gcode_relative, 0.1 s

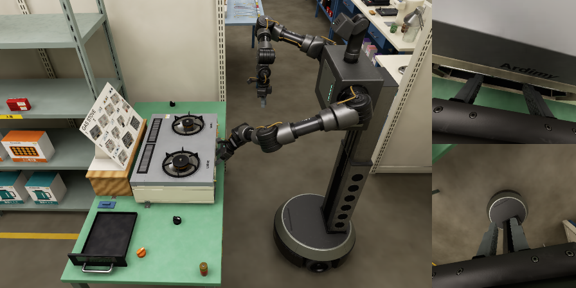R 408 -162 1116, -8 4 -100, -27 -96 -1, 23. L 684 75 908, 66 0 -75, 1 -100 0, 70. Base. Camera 582 1348 2120, 5 -76 -65, -100 -4 -4

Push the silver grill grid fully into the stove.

T2 G91 G1 X-4.9 Y-0.5 Z1.7
